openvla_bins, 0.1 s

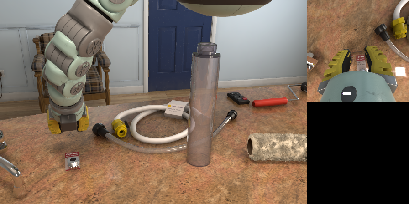R -205 56 721, -18 56 81, 96 -9 27, 33. Camera 403, 1 -93 -38

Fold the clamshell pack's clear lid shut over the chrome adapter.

129 129 127 133 128 130 87
